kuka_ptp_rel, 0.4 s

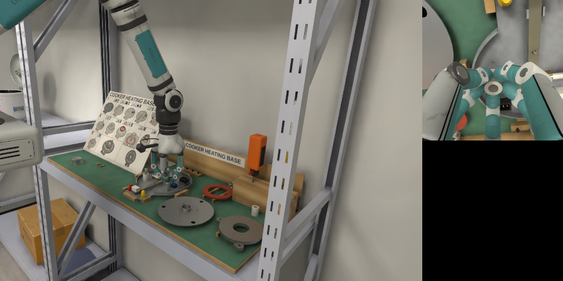R joints 11 37 113 0 27 -37, 537 -92 76, 3 -1 -100, 90 44 2, 16, tips 0 -14 147, 14 -4 146, 10 14 147, -9 14 147, -15 -5 147. Torso joints 839. Base. Camera -56 -703 451, 77 58 -28, 62 -78 6

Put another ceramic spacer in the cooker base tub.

PTP_REL {A1 -0.06, A2 2.16, A3 -0.45, A4 -0.02, A5 -1.71, A6 0.08}
GRIP(0.7)
